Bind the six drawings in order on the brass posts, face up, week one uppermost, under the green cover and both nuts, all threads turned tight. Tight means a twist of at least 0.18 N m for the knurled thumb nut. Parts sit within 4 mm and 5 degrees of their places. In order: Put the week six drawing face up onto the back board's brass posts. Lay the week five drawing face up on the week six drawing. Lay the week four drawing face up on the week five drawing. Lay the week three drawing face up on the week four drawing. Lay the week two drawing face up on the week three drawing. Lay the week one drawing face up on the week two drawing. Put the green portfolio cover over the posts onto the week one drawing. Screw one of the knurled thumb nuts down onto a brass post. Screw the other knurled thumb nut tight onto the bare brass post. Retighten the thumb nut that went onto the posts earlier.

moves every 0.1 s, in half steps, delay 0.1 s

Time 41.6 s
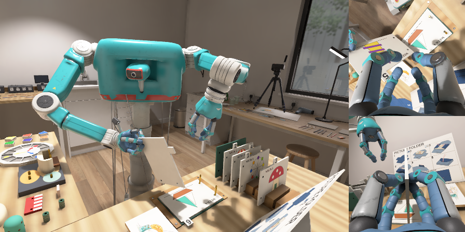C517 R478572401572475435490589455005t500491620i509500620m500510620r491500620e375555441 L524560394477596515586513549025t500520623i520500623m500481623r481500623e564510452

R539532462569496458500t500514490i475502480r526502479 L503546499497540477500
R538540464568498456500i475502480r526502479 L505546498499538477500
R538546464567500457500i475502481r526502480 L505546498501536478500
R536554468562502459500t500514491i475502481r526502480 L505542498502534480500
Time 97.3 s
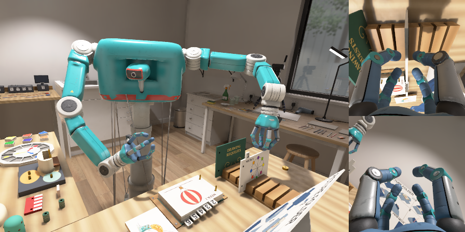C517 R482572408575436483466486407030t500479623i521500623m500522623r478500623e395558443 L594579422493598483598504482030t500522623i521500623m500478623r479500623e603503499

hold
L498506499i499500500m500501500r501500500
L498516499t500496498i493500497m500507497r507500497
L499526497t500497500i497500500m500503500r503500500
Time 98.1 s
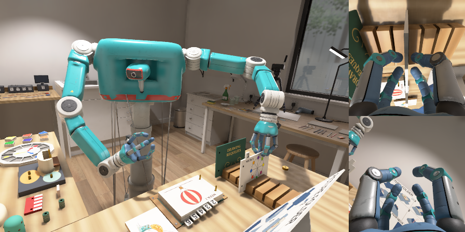C517 R482572407575436483466485407030t500479623i521500623m500522623r478500623e395558443 L593587421493598483598504482021t500518623i517500623m500483623r482500623e602507496

Lt500496501i497500501m500504501r503500501
Lt500499502i500500503r500500503
Lt500502501i501500501m500500501r500500501
L500498500t500493495i487500492m500513492r513500492
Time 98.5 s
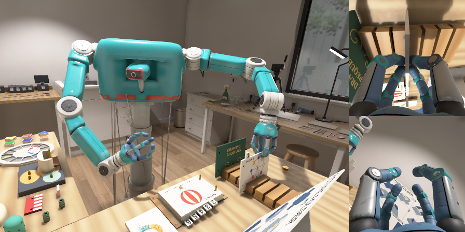C517 R482572408575436483466485407030t500479623i521500623m500522623r478500623e395558443 L593587421493598483598504482012t500514623i513500623m500488623r487500623e602508496

Lt500485489i476500482m500524482r524500482
Lt500484489i477500482m500524481r524500481
Lt500487491i479500484m500522483r523500483
hold
L499492502t500488492
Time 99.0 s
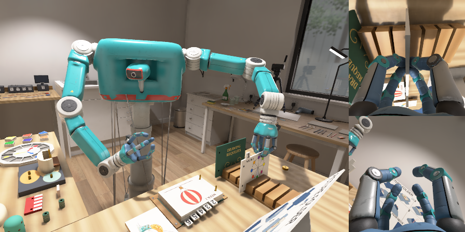C517 R482572408575436483466485407030t500479623i521500623m500522623r478500623e395558443 L593588421493598483598504482005t500510619i509500620m500491620r490500620e602508496

L498470503
L497442505
L493416508e508450514
L486398504501498498500
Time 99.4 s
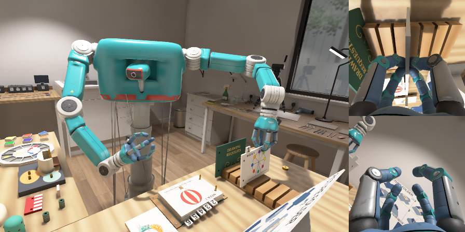C517 R482572408575436483466485407030t500479623i521500623m500522623r478500623e395558443 L593579421493598483598504482005t500510619i509500619m500491620r490500620e602505498

L462404490506484506500
L436418471513468514500
L420432458519458520500
R500498500 L414440452521452523500
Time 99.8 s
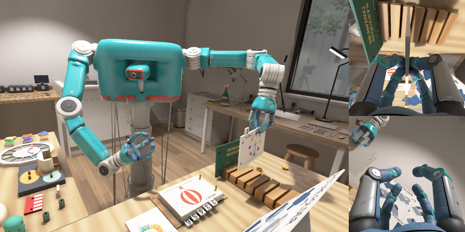C517 R482572408575436483466485407030t500479623i521500623m500522623r478500623e395558443 L583560417489599488599511499005t500510619i509500619m500491620r490500620e602496495

L412448453523448524500
L410454456524448523500
L407462457523448524500
L403468457522448526500t500489493i480499485r523499482e461500442
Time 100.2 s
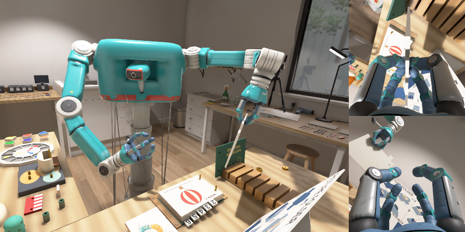C517 R482572407575436483466485407030t500479623i521500623m500522623r478500623e395558443 L560549405471596499585526545005t500510619i509500619m500491620r490500620e592497476

L400478462521450528500
L400488465522450531500
L399498467521452532500
L399504471521454532500
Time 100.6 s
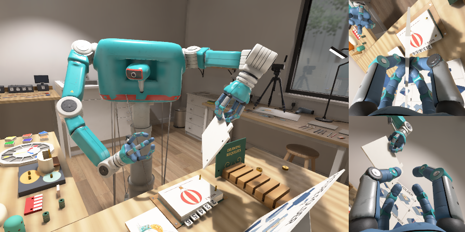C517 R482572407575436483466485407030t500479623i521500623m500522623r478500623e395558443 L537546397450587499555532577005t500510619i509500619m500491620r490500620e584500466

L402508475521458532500e472530475
L409512479520464530500e473528478
L428516490515476522500
L449516497510486515500
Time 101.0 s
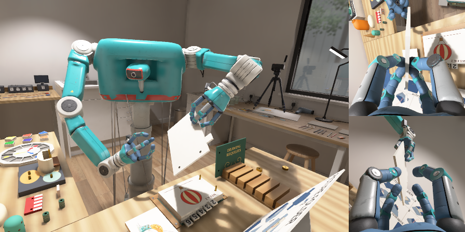C517 R482573408575436483466485407030t500479623i521500623m500522623r478500623e395558443 L519548392434575496527528592005t500510619i509500619m500491620r490500620e579505462

L472508501503492506500i480499485m499522482r524499482
hold
hold
L501496503i480499485m499522482r524499481
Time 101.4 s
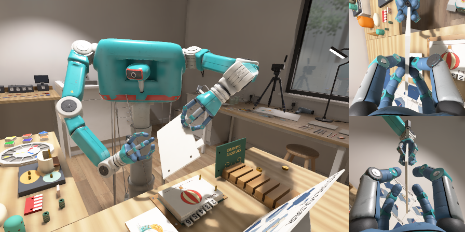C517 R482572407575436483466485407030t500479623i521500623m500522623r478500623e395558443 L514550391431573495522527594005t500510619i509500619m500491620r490500620e578508461

R501496503t500501500i499500500 Li480499485m499522482r524499481
R504490505t500504498i494500497m500495498r505500498 Li480499485m499522482r524499481
R510482508t500501500i499500500m500501500r499500500 Li480499485m499522482r524499481
R519476504m500500501r500500501 Li480499485m499522482r524499481
R526472499t500502501i499500501m500499501r501500501 Li480498485m499522482r524499481
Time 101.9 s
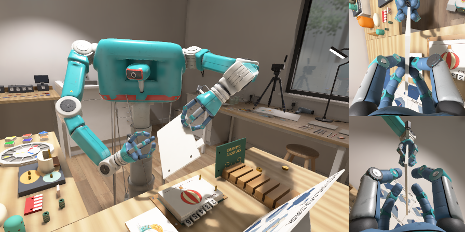C517 R484570408575436483466485407026t500481622i519500622m500520622r480500622e395557442 L514550392431573495522527594005t500510619i509500619m500491620r490500620e578508461

R529472498m500497501r503500501 Li480498485m499523482r524498481
R527474497t500502499i497500499m500496499r504500499 Li480498485m499523482r524498481
R523478497t500510495i485500493m500485493r515500493 Lt500489494i480498485m499523482r524498481
R514484499t500504499i495500498m500494498r506500498 Li480498485m499523482r524498481
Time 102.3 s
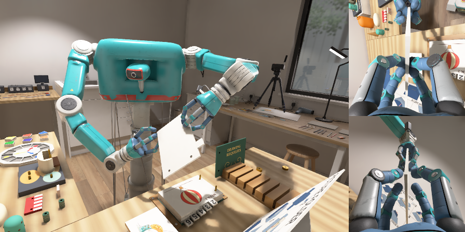C517 R489565407575436483466485407023t500483623i518500623m500519623r481500623e397556441 L514550391431573495522527594005t500510619i509500619m500491620r490500620e578508461

R506490501t500509496i487500494m500487493r514500493 Li480498485m499523482r524498481
Rt500509496i487500493m500487493r514500493 Li480498485m499523482r524498481
Rt500507496i489500494m500490494r511500494 Li480498485m498523482r524498481
Rt500508496i488500493m500489494r512500493 Li480498485m498523482r524498481
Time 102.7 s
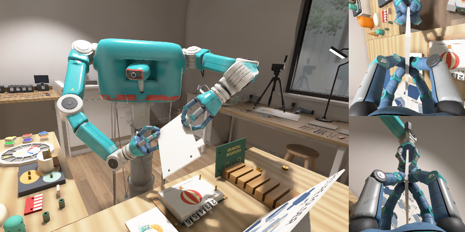C517 R491564407575436483466485407007t500489620i509500619m500510619r490500620e398555440 L514550391431573495522527594005t500510620i509500619m500491620r490500620e578508461

Rt500514491i479500486m500480487r521500486 Li480498485m498523482r524498481
Rt500517489i477500482m500477483r524500482 Li480498485m498523482r524498481
Ri476500482 Li480498485m498523482r524498481
Rm500476483 Li480498486m498523482r524498481
Li480498486m498523482r524498481
Li480498486m498523482r524498481
Li480498486m498523482r524498481
Li480498486m498523482r524498481
Li480498486m498523482r524498481
Li480498486m498523482r524498481
Li480498486m498523482r524498481
R503496502 Li480498486m498523482r524498481
Li480498486m498523482r524498481
Li480498486m498523482r524498481
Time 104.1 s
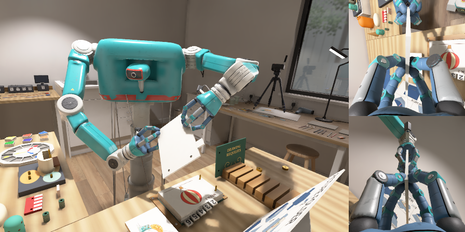C517 R491564407575436483466485407005t500491620i509500619m500509619r490500620e398555440 L514550391431573495522527594005t500510620i509500619m500491620r490500620e578508461

Li480498486m498523482r525498481
Li480497486m498523481r525498480
Lt500495497i489499494m499513492r514499492
Lt500501500i499500500m500501500r501500500
Lt500502500i501500500m500499500r498500500
Lt500503500i503500500m500497500r497500500
Lt500503500i503500500m500497500r497500500
Lt500502500r498500500
Li502500500m500498500r498500500
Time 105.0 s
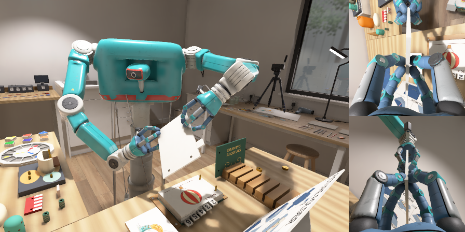C517 R491564407575436483466485407005t500491620i509500619m500509620r490500620e398555440 L514550392431573495522527594012t500514620i511500620m500488621r486500621e578508461

hold
L503492502
L510486503
L521474503
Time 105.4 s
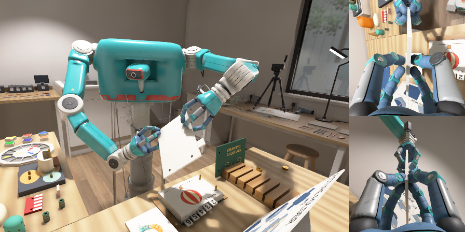C517 R492563407575436483466485407005t500491620i509500619m500509620r490500620e398555440 L515549392431573495522527594014t500515620i513500620m500487621r485500621e578508461

Ri476501481r525501481 L533462502r501500500
R486500501504500500500 L535464503499504497500t500499500i499500500m500501500
R463506497514500503500 L528478504496512491500i501500500m500499500
R442500486529500505500e421490490 L517494503491520483500t500502501i503500502m500496501r498500501
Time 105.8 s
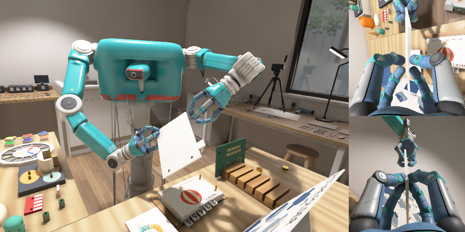C517 R489564407575437481466488407005t500491620i509500619m500509620r490500620e397555440 L521544392433574496524527593014t500514620i513500620m500487621r485500621e580505462

R428482469550498505500 L506512501489528478500t500504502i505500503m500495502r496500502
R431470464564496504500 L501524503490534474500t500504502i505500503m500495502
R443470463569498500500 L496532503490536474500t500503502i504500502m500496502r497500502
R463480468570496493500 L495534502491536475500t500502501i503500501r498500501
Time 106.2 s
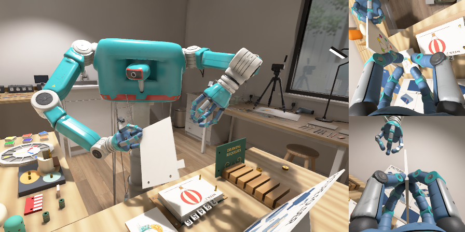C517 R474561398578455456467531411005t500491620i509500619m500509620r490500620e371550438 L523549392448586505553527580022t500518622i517500623m500482623r482500623e575502458

R485496473572494485500 L496536503491538475500
R502512476573494476500e494502503 L499538502491540475500r499500500
R513524480571494471500i476501481m500476482r525501481 L500538500493540476500e464496478
R525530484570494468500i476501481r525501481 L502540501496538475500
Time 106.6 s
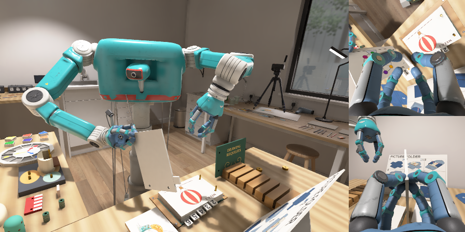C517 R473564392575474440480578440005t500491620i509500619m500509620r490500620e368550439 L523558392468594512579519559025t500519623i519500623m500481623r481500623e567502452

R533538486570494466500i476501481r525501481 L502542501496538475500
R539542487570496461500i476501481r525501481 L503544502495540476500
R541548488568498460500i476501481r525501481 L506544501497540477500
R543552489567500457500i476501481r525501481 L506544501499540477500
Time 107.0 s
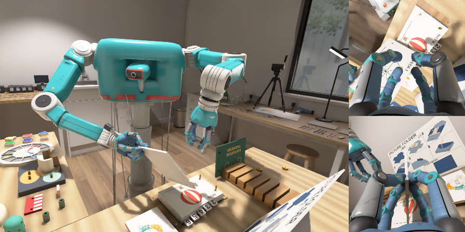C517 R482574388573488432507599489005t500491620i509500619m500509620r490500620e377556442 L524568392490598516595504532025t500519623i519500623m500481623r481500623e559504448

R544556490566504456500i476502481r525502481 L506542501501538478500
R542562491563506457500i476502481r525502481 L508538502503536479500
R538568494556506460500i476502481r525502481 L508536502504532481500
R530564496543504469500i476502481r525502481 L506530501502526485500
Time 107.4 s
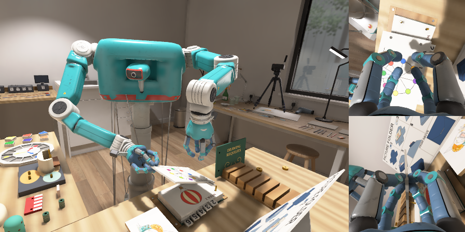C517 R491588386568499427538586534005t500491620i509500619m500509620r490500620e391562447 L527578392511598518599488504025t500519623i519500623m500481623r481500623e551508446

R517554498525504480500i476502481r525502481 L506524501502522488500
R506534501512502491500i476502481r525502481 L503516502502514492500
R501514503i476502481r525502481 L501506503500506496500
Ri476502481r525502481 L499498502
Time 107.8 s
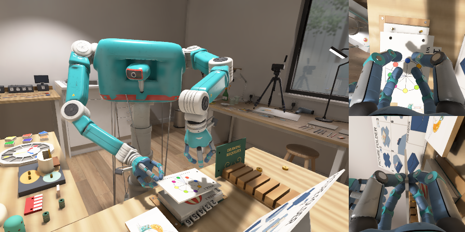C517 R493597385567502426546578544005t500491620i509500619m500509620r490500620e398563449 L528582392519597517598482493025t500519623i519500623m500481623r481500623e548510445

Ri476502481r525502481
Ri476502481r525502481
R503494504i476502481r525502481
R507494508i476502481r525502481
R512496516500502500500i476502481r525502481
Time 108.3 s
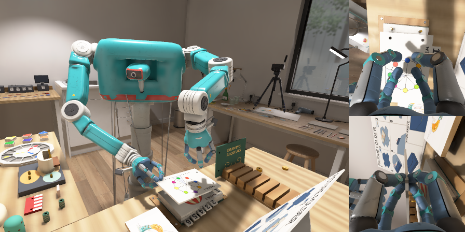C517 R494597385567502426545578544005t500491620i509500619m500509620r490500620e398563450 L528582392520597517598481493025t500519623i519500623m500481623r481500623e548510445

R514498519499502502500i476502481r525502481
R514500519i476502481r525502481
R510506515i476502481r525502481
R507510508i476502481m500476481r525502481
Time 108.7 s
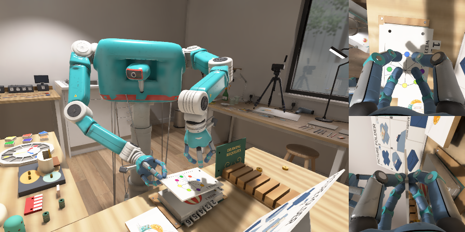C517 R497597389567502426545578543005t500491620i509500619m500509620r490500620e401564452 L528582392519597517598481493025t500519623i519500623m500481623r481500623e548510445

R503508504i476502481r525502481
R501502503i476502481r525502481
R501498503i476502481r525502481
Ri476502481r525502481
